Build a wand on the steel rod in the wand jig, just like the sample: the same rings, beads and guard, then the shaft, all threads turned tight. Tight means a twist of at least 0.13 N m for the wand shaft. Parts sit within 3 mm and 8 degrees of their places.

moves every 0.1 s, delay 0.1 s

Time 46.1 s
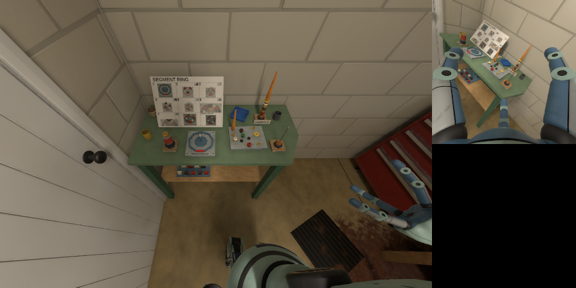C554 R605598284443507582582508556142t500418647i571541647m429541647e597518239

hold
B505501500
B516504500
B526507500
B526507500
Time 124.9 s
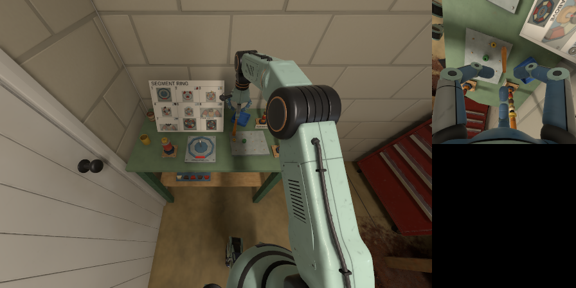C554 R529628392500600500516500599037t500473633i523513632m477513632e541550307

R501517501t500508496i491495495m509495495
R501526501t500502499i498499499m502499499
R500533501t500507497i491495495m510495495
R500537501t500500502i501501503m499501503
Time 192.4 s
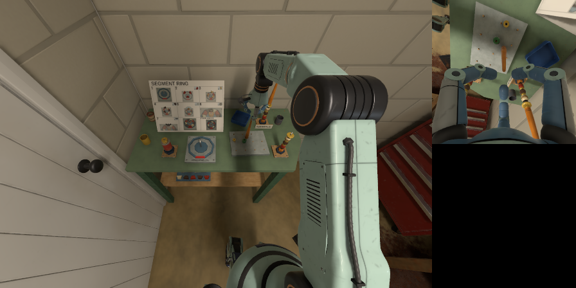C554 R548628386500600500516500599028t500478632i520511632m481511632e550543302

hold
hold
R500508500
R500516500
R500526500
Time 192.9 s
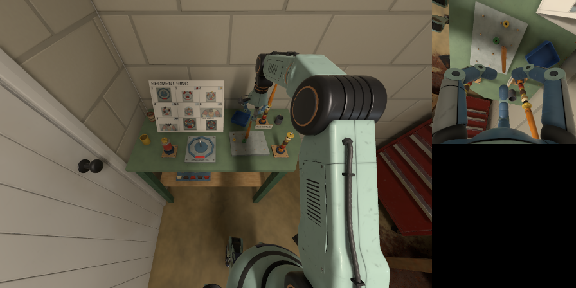C554 R548630386500600500516500599028t500478632i520511632m481511632e550543303

R500533500
R500538500
R501536501500500500500
R501530500
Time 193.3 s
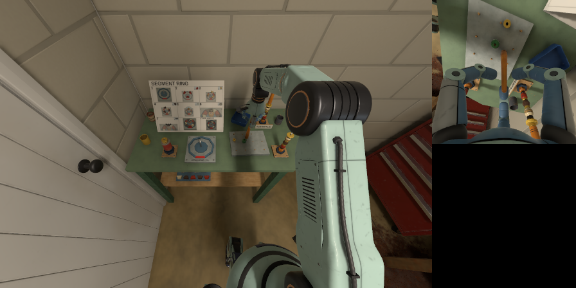C554 R548643386500600500516500599028t500478632i520511632m481511632e550548306

R500519500
R500510499
hold
R500500500
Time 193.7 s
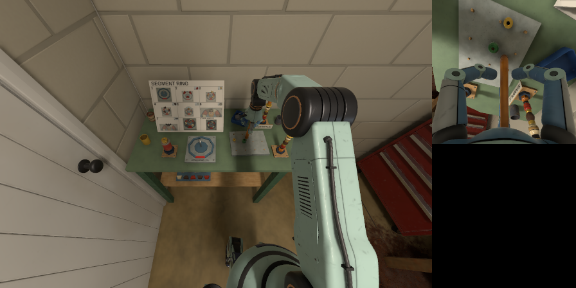C554 R549653386500600500516500599028t500478632i520511632m481511632e550552308

hold
Rt500505500i496498500m504498500
hold
Ri496498500
Rt500503500i496497500m504498500
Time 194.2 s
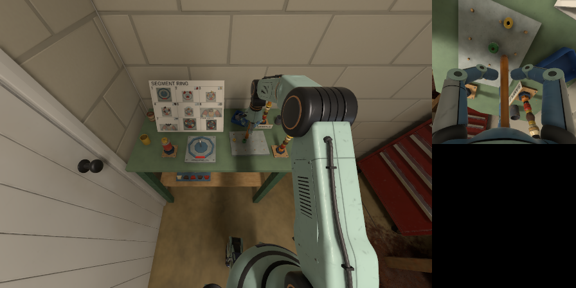C554 R549653386500600500516500599023t500482632i517510632m483510632e550552308

Rt500503500i496497500m504498500
Rt500503500i496497500m504498500
Rt500504500i496498500m504498500
Rt500504500i496498500m504498500
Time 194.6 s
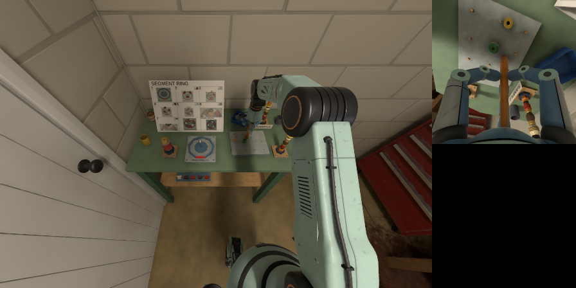C554 R549653386500600500516500599014t500485633i513507632m487508632e550552308

Rt500499500i501500500m504497500
Rt500502498i496497497m504497497
Rt500506495i491494493m508495493
Ri490495493
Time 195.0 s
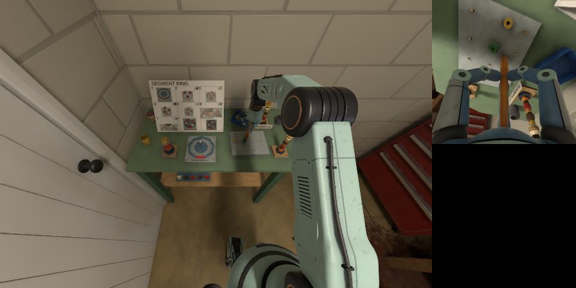C554 R549653386500600500516500599011t500486633i513507633m489506633e550552308

R500499500
R500493500
R500485500
R500478500
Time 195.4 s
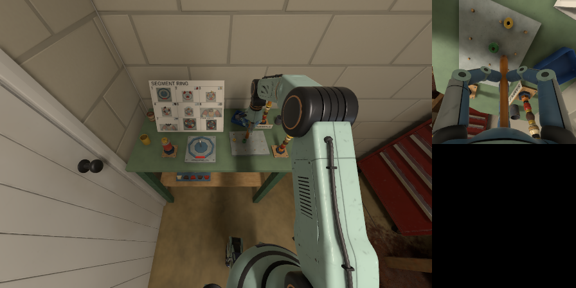C554 R549651386500600500516500599009t500487632i511506632m490506632e550550307

R500477500
R500493501
R500511502
R501519501
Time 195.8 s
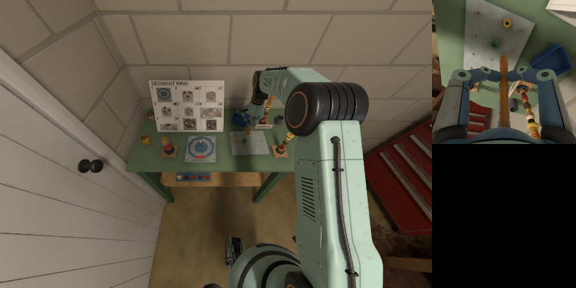C554 R549644387500600500516500599009t500487632i511506632m490506632e550548306

R501519500
R500514500
R500510500
R500505500
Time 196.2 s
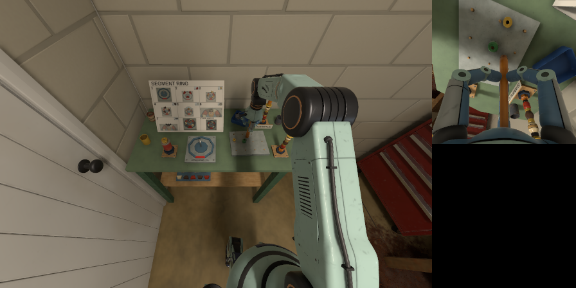C554 R549652387500600500516500599009t500487632i511506632m490506632e550552308

hold
Rt500506496i491494493m508496494
Rt500507495i490494492m509495493
Rt500506496i492495494m508496494
Rt500502499i497498498m503499498
Rt500499500i501501500m499500500
Rt500496500i503502500m497502500
Rt500495500i504503500m495503500
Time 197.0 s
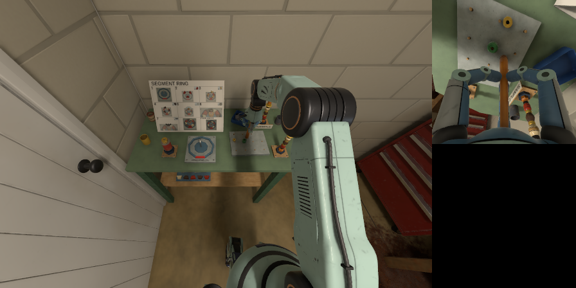C554 R549653387500600500516500599010t500487632i512506632m489506632e550552309

Rt500491501i507504500m492505500
Rt500494501i506503501m494504501
Ri504502501m496502501
hold
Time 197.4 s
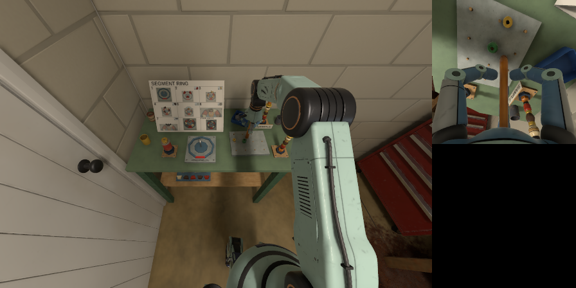C554 R549653387500600500516500599025t500478632i518510632m483510632e550552309

hold
R500499500
R500494500
R500487500
R500477500
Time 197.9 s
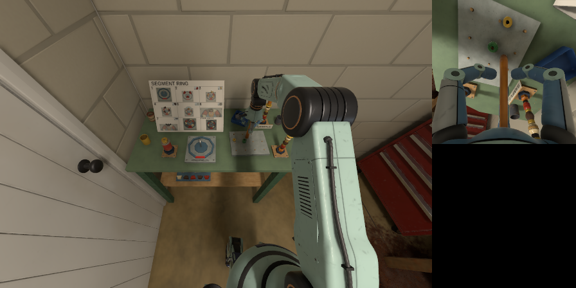C554 R549651387500600500516500599028t500478633i519511633m481511632e550552308

R500469500
R499464500
R499464499
R500464500
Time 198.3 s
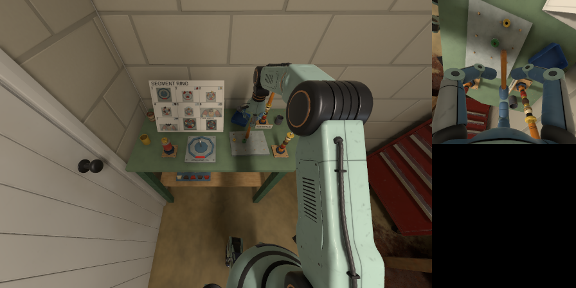C554 R549637387500600500516500599028t500478633i519511633m481511632e550547305

R500469500
hold
R500500500
R500504500
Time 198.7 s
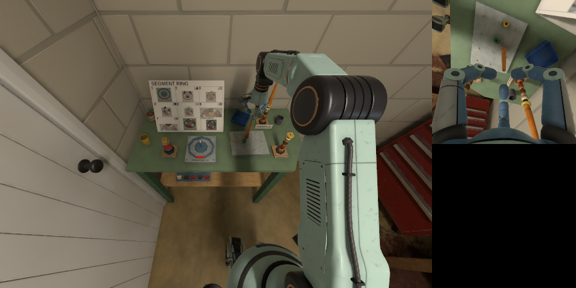C554 R549628387500600500516500599028t500478633i519511633m481511632e550543303

R500502500
hold
hold
R500508500
R500516500
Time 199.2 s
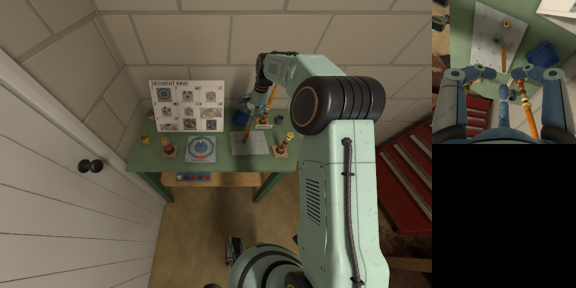C554 R549630387500600500516500599028t500478633i519511633m481511632e550543303

R500526500
R501533500
R501537500
R500537500
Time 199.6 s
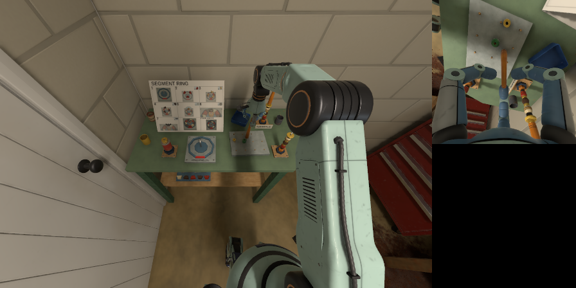C554 R549641387500600500516500599028t500478633i519511633m481511632e550547305

R500529500
R500520500
R500510500
hold
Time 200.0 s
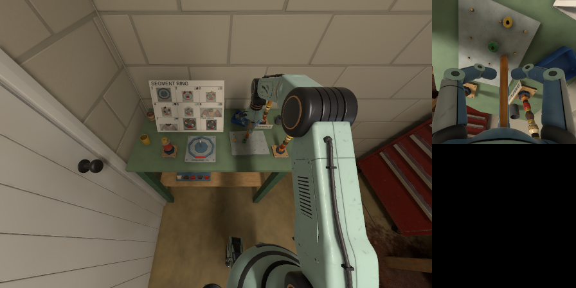C554 R549653387500600500516500599028t500478633i519511633m481511632e550552308

hold
Rt500506500i496498500m504498500
hold
Ri496498500m504498500
Rt500504500i496497500m504498500
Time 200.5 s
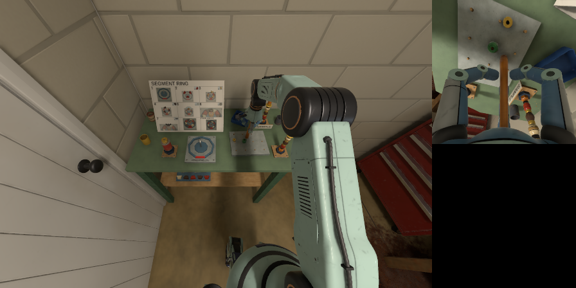C554 R549653387500600500516500599020t500483633i516509633m484509632e550552308

Rt500504500i496497500m504498500
Rt500504500i496497500m504498500
Rt500504500i495498500m504498500
Rt500499500i499500500m502499500
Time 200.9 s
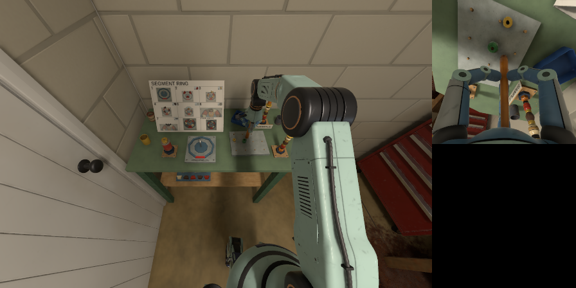C554 R549653387500600500516500599011t500487633i512507633m488507633e550552308

Rt500503497i495498496m504497496
Rt500506495i491495492m509495493
R500500500t500509493i487493490m512493490
R500493500t500508495i489493492m511494492
R500485500
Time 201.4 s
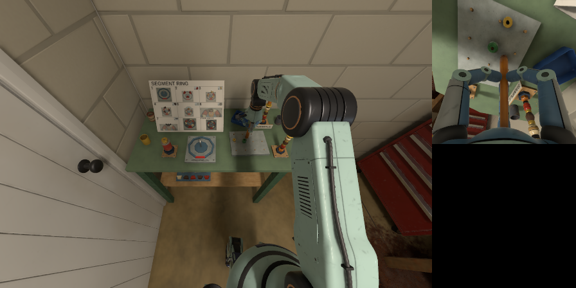C554 R549653387500600500516500599009t500487632i511506632m489506632e550552308

R500478500
R500478500
R500493500
R500511500
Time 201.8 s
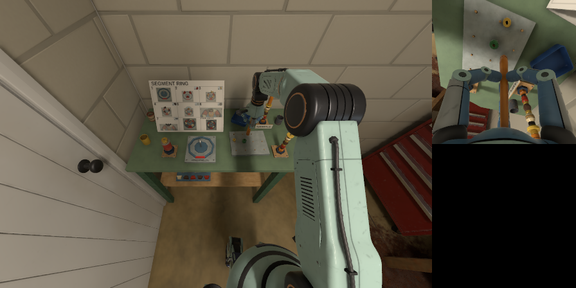C554 R549644387500600500516500599009t500487632i511506632m489506632e550548306

R500519500
R500519500
R500514500
R500509500
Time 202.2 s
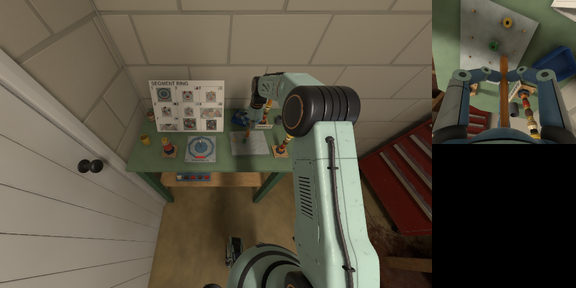C554 R549651387500600500516500599009t500487632i511506632m489506632e550551308

R500505500
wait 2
Rt500504497i494496496m506497496
Rt500500499i499500500m501500500
Rt500498500i502501500m498501500
Rt500496500i504502500m496502500
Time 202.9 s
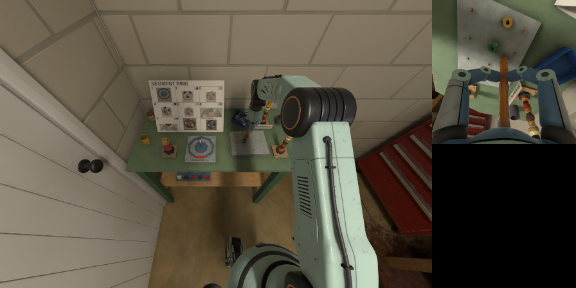C554 R549653387500600500516500599011t500486632i512506632m488506632e550552309

Rt500492501i507505500m493504500
Rt500491501i507505501m493504501
Rt500495501i505503501m495503501
Ri502501500
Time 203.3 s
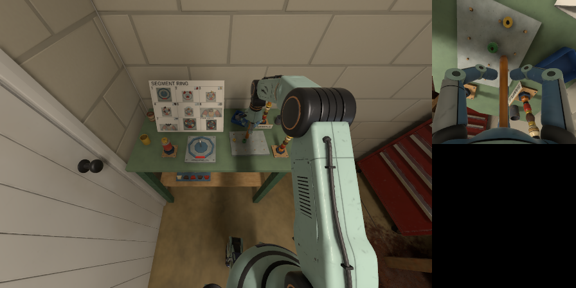C554 R549653387500600500516500599026t500478633i518511632m482510632e550552309

hold
hold
R500497500
R500491500
R500482500
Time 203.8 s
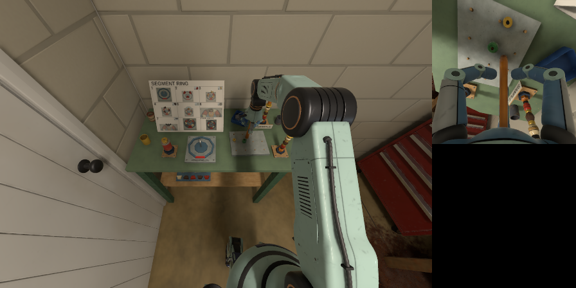C554 R549652387500600500516500599028t500478633i519511632m481511632e550552308

R500473500
R500466500
R500463500
R500464500
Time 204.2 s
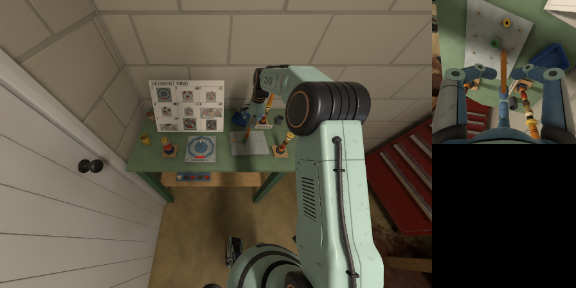C554 R549640387500600500516500599028t500478633i519511632m481511632e550547306

R500465500
R500475499
R500493499
R500503500
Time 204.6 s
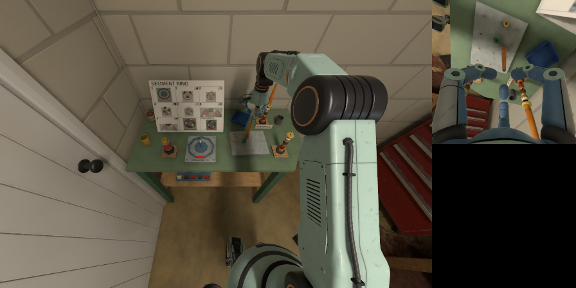C554 R549627387500600500516500599028t500478633i519511632m481511632e550543302

hold
hold
hold
R500508500
R500517501
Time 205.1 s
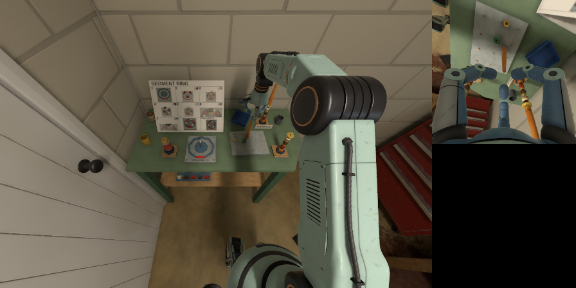C554 R549628386500600500516500599028t500478633i519511632m481511632e550543303

R500526501500500499500
R500533500
R500537500
R500537500
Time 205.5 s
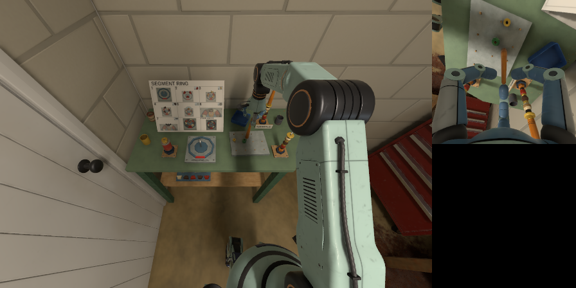C554 R549639387501600500516500599028t500478633i519511632m481511632e550547305

R500529500
R500521499
R500509500
R500503500
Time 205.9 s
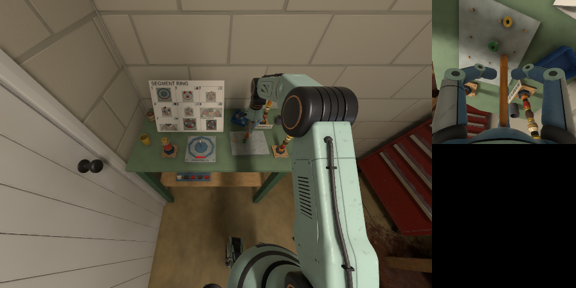C554 R549652387501600500516500599028t500478633i519511632m481511632e550552308

hold
hold
Rt500506499i496498500m504498500
hold
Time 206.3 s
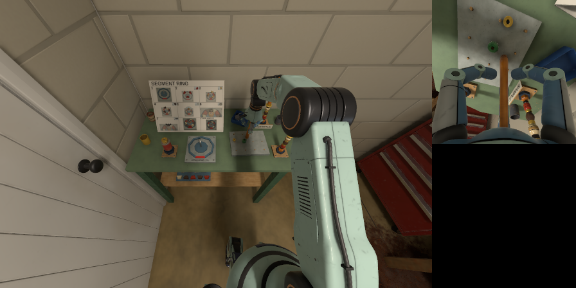C554 R549653387501600500516500599028t500478633i519511632m481511632e550552308

Rt500505500m504498500
Rt500504500i496498500m504498500
Ri496498500m504498500
Rt500503500i496498500m504498500
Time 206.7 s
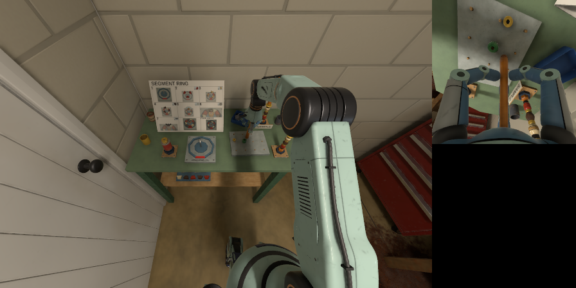C554 R549653387501600500516500599016t500485632i514508632m486508633e550552308

Rt500504500i496497500m504497500
Rt500504500i496497500m504497500
Rt500501499i498498498m502499498
Rt500504496i493496494m507496494
Rt500507493i489494490m511494490
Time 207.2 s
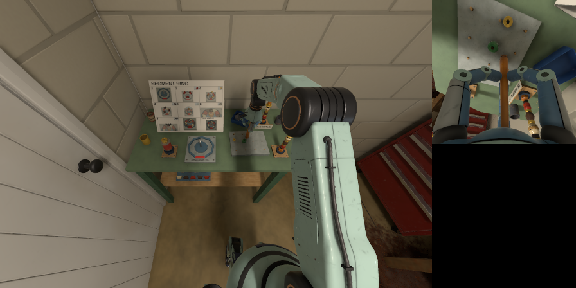C554 R549653387501600500516500599010t500487633i512507633m489507634e550552308

Rt500508494i488493491m512493491
R500498500i489494492m511494492
R500493500
R500486500
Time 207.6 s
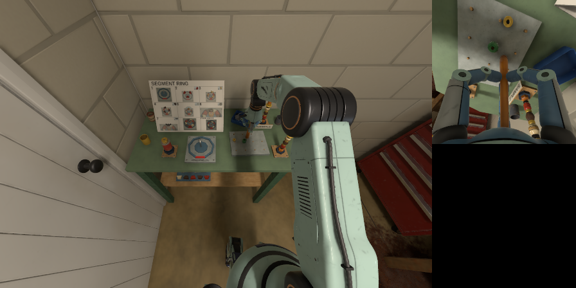C554 R549652387501600500516500599009t500487632i511506632m489506632e550551308

R500479500
R500477500
R500492500
R500511500
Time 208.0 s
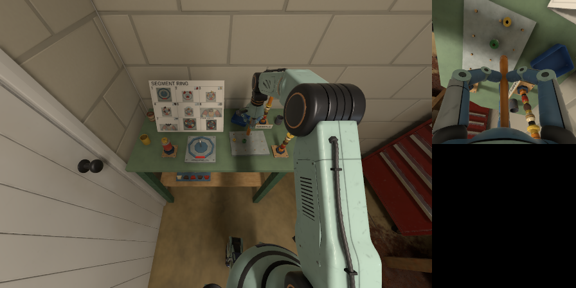C554 R549644387501600500516500599009t500487632i511506632m489506632e550548306

R500519501
R500519500
R500514500
R500509500
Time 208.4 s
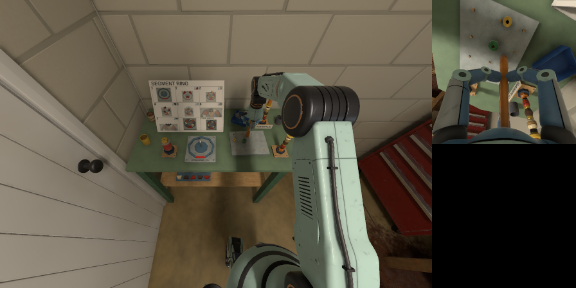C554 R549651387501600500516500599009t500487632i511506632m489506632e550551308

R500505500
hold
hold
Rt500504497i494497496m506497496
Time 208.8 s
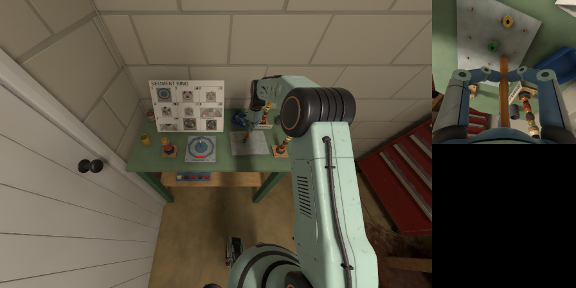C554 R549653387501600500516500599010t500487631i511507632m489506632e550552309

Rt500500499i499500500m501500500
Rt500498500i502501500m498501500
Rt500496500i504502500m496502500
Rt500492501i507504500m493504500
Rt500492501i507504501m493504501
Rt500495501i504503501m495503501
hold
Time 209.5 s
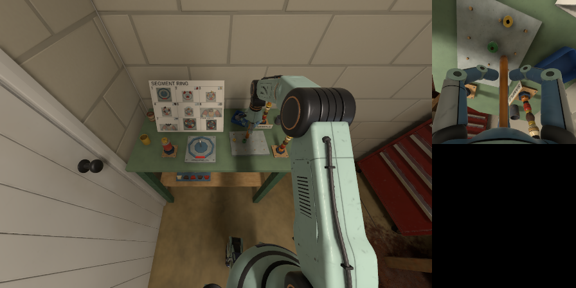C554 R549653387501600500516500599023t500480632i517510632m483509632e550552309

R500496500
R500489500
R500478500
R500468500
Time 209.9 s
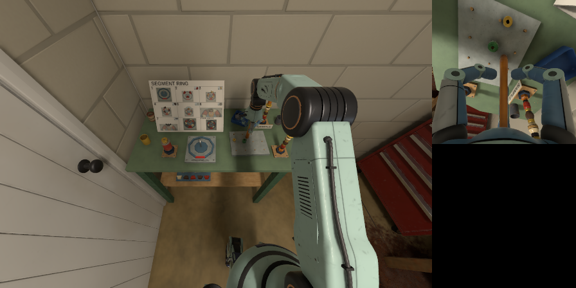C554 R549651387501600500516500599027t500478633i518511633m481511633e550551308

R500461500
R500460499500501500500
R491465498500502500500
R477474494499504500500
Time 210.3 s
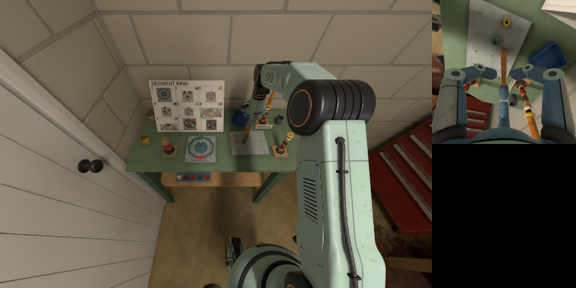C554 R549635387501600501517499599027t500478633i518511633m481511633e550545304

R465491490499505500500
R459508489500505500500
R466525490500505501500
R478535494500505501500
